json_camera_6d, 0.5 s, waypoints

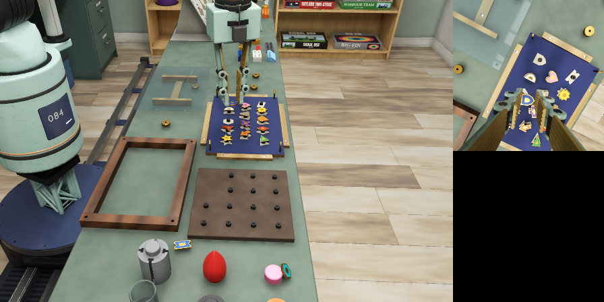R 17 -154 1055, 1 82 58, 96 -17 23, 27. Base. Camera 589, 0 -80 -60
{"arm": {"position": [0.017, -0.154, 1.055], "rotation": [-0.286, -0.552, 0.784, 0.958, -0.169, 0.231], "gripper": 0.027}, "base": [0.000, 0.000, 0.000]}

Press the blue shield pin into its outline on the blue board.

{"arm": {"position": [0.013, -0.189, 1.140], "rotation": [0.032, -0.598, 0.801, 0.999, 0.017, -0.027], "gripper": 0.000}, "base": [0.000, 0.000, 0.000]}
